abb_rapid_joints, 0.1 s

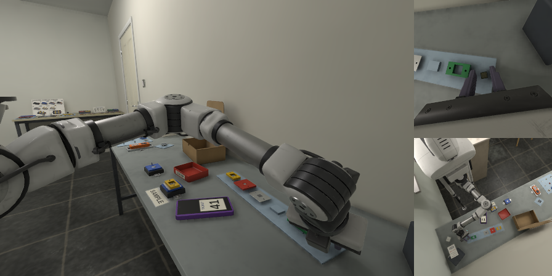R joints -11 100 100 111 123 86 -106, 723 -311 28, 63 3 -77, 5 -100 0, 30. Torso joints 591. Camera 318 -381 328, 66 71 -24, 73 -69 -2
MoveAbsJ [-11.5,99.8,100.0,110.9,122.9,86.5,-106.3], vmax, fine, tool0;
g_MoveTo 30.4;
Set_torso [591.0];

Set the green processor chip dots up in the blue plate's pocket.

g_MoveTo 13.4;
